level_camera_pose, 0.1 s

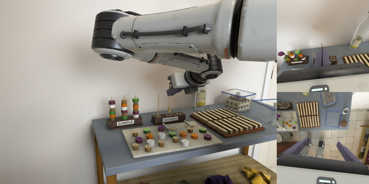R 520 44 651, 0 100 0, 99 0 14, 128. L 129 212 770, -28 52 80, 94 0 33, 2. Base. Camera 343, 0 26 96, 100 1 0
R630511413500600500599500514128 L532553443472552580594500533002 B500500500

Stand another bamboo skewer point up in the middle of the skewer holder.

L532554443473550582595500532000
